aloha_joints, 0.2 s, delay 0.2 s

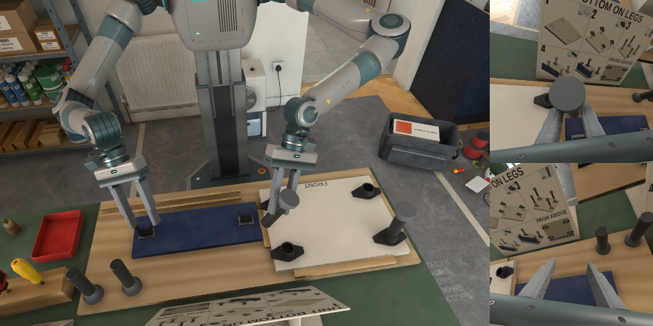R joints 44 38 -37 100 47 -79 -123, 739 -256 1056, 53 21 -82, -23 -90 -38, 64. L joints 84 34 -101 95 57 -47 -93, 756 98 1056, 52 -30 -80, 9 -92 39, 30. Torso joints 874. Base. Camera 1227 -32 1749, -68 7 -73, 13 99 -3
[1.473, 0.586, -1.766, 1.663, 1.004, -0.829, -1.618, 0.24, 0.770, 0.656, -0.643, 1.738, 0.818, -1.381, -2.150, 0.50, 0.874, 0.000, 0.000, 0.000]

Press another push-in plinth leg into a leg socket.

[1.512, 0.491, -1.868, 1.565, 0.875, -0.905, -1.765, 0.00, 0.826, 0.682, -0.771, 1.646, 0.637, -1.318, -2.339, 0.50, 0.874, 0.000, 0.000, 0.000]
